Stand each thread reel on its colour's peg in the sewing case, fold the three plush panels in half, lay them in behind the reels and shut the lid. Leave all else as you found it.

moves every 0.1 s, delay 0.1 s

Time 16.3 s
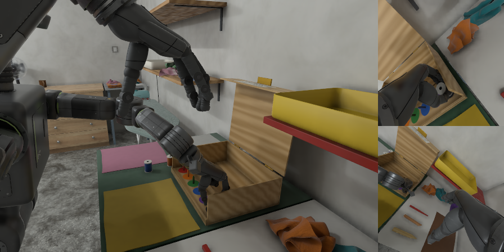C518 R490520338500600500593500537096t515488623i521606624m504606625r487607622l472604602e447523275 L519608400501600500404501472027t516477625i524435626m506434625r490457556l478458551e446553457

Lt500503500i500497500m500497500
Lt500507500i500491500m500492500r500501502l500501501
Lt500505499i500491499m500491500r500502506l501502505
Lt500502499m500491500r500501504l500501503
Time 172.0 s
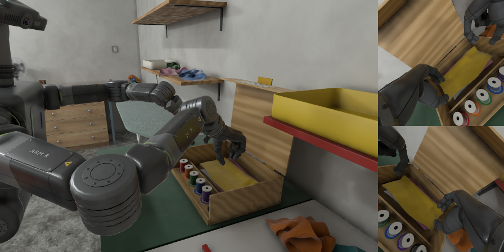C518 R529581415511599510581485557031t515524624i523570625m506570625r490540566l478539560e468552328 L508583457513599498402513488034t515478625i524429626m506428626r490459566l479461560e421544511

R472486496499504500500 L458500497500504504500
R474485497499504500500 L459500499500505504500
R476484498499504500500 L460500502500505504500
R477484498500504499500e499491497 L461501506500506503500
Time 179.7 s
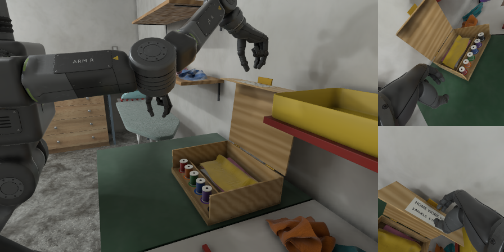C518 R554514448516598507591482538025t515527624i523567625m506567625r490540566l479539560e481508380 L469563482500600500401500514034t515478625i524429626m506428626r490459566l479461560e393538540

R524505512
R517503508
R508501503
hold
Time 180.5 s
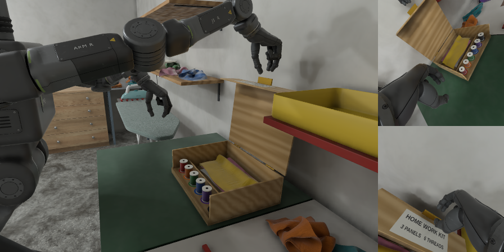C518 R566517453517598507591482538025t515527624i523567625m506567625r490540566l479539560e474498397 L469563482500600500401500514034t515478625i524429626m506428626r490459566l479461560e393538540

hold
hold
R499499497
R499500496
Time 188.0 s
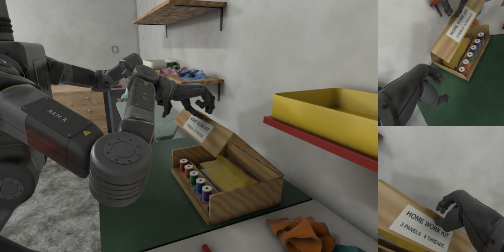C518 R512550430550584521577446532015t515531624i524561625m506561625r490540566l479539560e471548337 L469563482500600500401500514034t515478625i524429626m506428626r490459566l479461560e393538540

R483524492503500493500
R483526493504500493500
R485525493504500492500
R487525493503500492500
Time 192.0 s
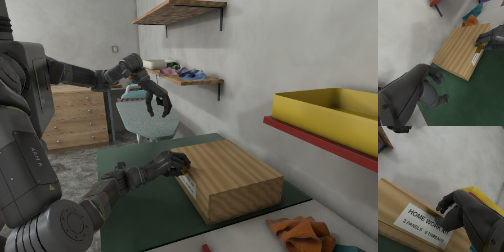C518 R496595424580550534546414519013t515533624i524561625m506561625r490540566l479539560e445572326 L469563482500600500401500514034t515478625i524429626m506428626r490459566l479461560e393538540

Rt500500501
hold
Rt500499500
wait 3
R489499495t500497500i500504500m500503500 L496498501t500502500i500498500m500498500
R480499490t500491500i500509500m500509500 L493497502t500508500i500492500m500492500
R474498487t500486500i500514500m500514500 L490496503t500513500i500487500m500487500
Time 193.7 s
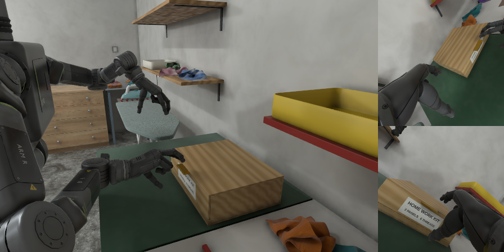C518 R485592414566569529563427528096t515491624i524601625m506603626r490540566l479539560e443564315 L463561484500600500401500514096t515512623i524395624m506394625r490459566l479461560e387537542

R506488484494499513500i500503499 L496498502
R506488484493499512500 L496498502
R506488485493499512500 L495498502
R508487486494499512500 L495498502
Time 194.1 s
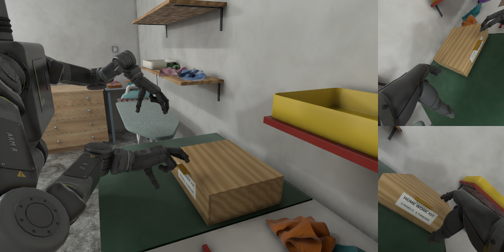C518 R487589408555580525573440533096t515488623i524606624m506606626r490540566l479539560e446554308 L462561485500600500401500514096t515512623i524394624m506394625r490459566l479461560e386536543

R509486486494499512500 L495497502
R509485486494499512500 L495497502
R510485486493499512500 L494497502
R510483485493498513500 L494497503
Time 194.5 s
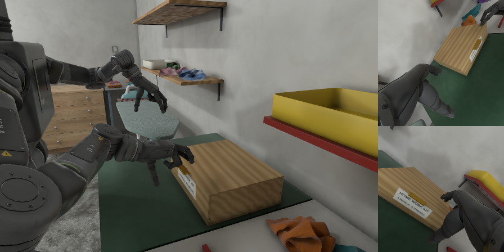C518 R489584401538591518582458539096t515488623i524606624m506606626r490540566l479539560e448543304 L460560485500600500401500514096t515512623i524394624m506394625r490459566l479461560e384535544

R511481485493498513500 L494496503
R510479485494498512500 L494496503
R510478485494499512500 L494496503
R509477485494499511500 L494497503
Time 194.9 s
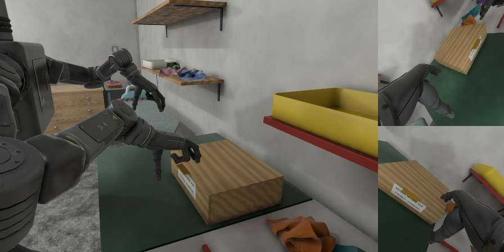C518 R493577395521597510587476544096t515488623i524606624m506606626r490540566l479539560e449532300 L458559487500600500401500514096t515512623i524394624m506394625r490459566l479461560e382534545

R508476486494499511500 L494496503
R505473487496499508500 L493496503
R504469487497499506500 L493496504
R502466486497500504500 L493496504
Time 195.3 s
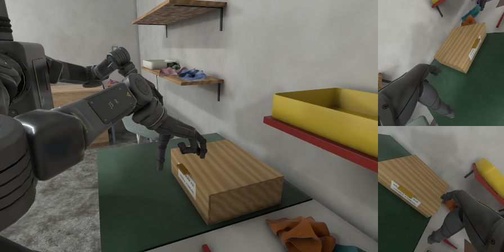C518 R495567388507600504588492546096t515488623i524606624m506606626r490540566l479539560e449526299 L455557488500600500401500514096t515512623i524394624m506394625r490459566l479461560e379533546

R501464487497500504500 L493496504
R499469489498500503500 L494496503
R499477492499500503500 L496497502
R500488496 L498498501
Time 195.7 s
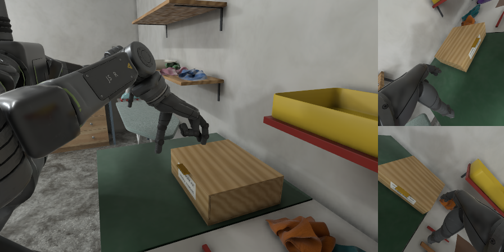C518 R495554383502600501588498547096t515488623i524606624m506606626r490540566l479539560e448521298 L453556489500600500401500514096t515512623i524394624m506394625r490459566l479461560e376532547

L499499501
hold
hold
hold
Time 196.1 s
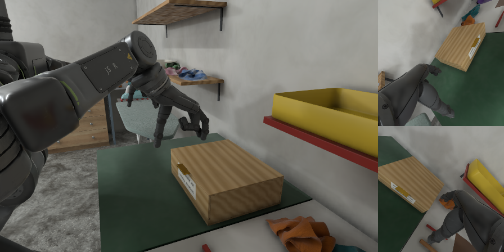C518 R495551382500600500588500547096t515488623i524606624m506606626r490540566l479539560e448520297 L452556490500600500401500514096t515512623i524394624m506394625r490459566l479461560e376532547

hold
hold
R500500501e500496500 L500500501
hold
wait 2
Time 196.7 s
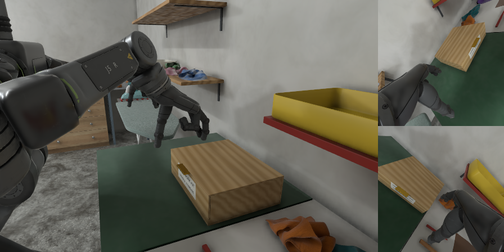C518 R496551382500600500588500547096t515488623i524606624m506606626r490540566l479539560e448519297 L453556490500600500401500514096t515512623i524394624m506394625r490459566l479461560e375532547

hold
hold
hold
hold
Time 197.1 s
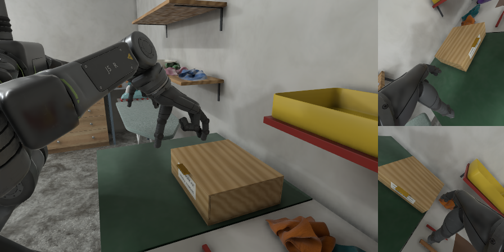C518 R496551382500600500588500547096t515488623i524606624m506606626r490540566l479539560e448519297 L453556490500600500401500514096t515512623i524394624m506394625r490459566l479461560e375532547

hold
hold
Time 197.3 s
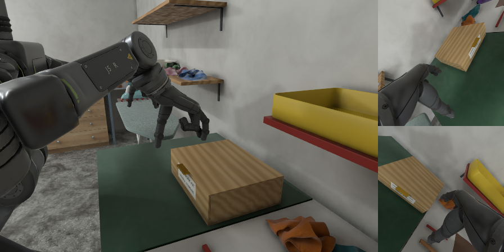C518 R496551382500600500588500547096t515488623i524606624m506606626r490540566l479539560e448519297 L453556490500600500401500514096t515512623i524394624m506394625r490459566l479461560e375532547

hold
hold
hold
hold
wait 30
done
